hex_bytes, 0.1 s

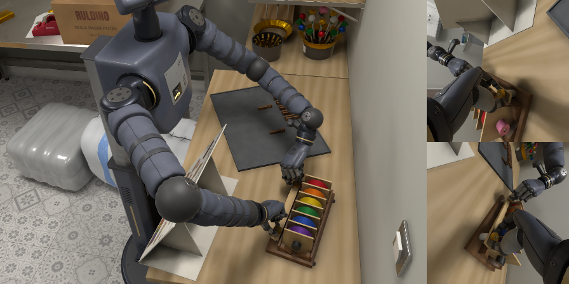R 144 1095 747, 42 90 -13, 32 -1 95, 12, tips 15 26 124, 16 62 125, 7 45 63, -10 42 56, -22 42 51. L 229 1096 928, 22 90 -38, 86 0 51, 11, tips 15 -29 124, 16 -65 125, 6 -45 63, -10 -43 56, -22 -42 51. Base. Camera 1170, -3 69 72, 100 4 0

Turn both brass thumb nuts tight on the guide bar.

8027FE80479D7FE706D907FE7E57FD7FA8158018008008008008008008008008008057FC7FD7588016A0DA48028158027FE7F0803800800800800800800800800800800800800
